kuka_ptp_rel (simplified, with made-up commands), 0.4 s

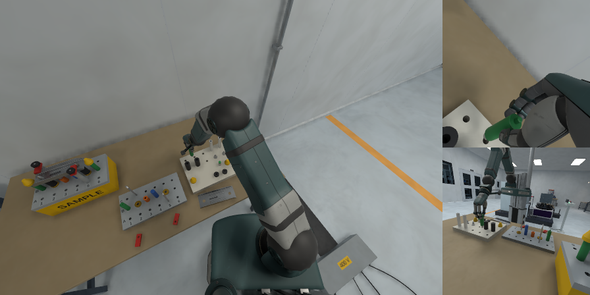R joints -34 49 100 -7 0, 559 351 140, 1 0 -100, 83 56 1, 14, tips 16 30 124, 24 60 125, 7 59 126. Torso joints 776. Base. Head 0 54. Camera 14 173 898, 59 0 -81, 0 -100 0

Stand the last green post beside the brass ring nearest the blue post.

PTP_REL {A1 -5.89, A2 -8.13, A3 7.84, A4 0.78, A5 -0.12}
GRIP(0.2)
SET_thumb({thumb_x 0.4, thumb_y 4.4, thumb_z -1.6})
SET_index({index_x -0.8, index_y -2.9, index_z -1.0})
SET_middle({middle_x -0.5, middle_y -2.1, middle_z -1.0})
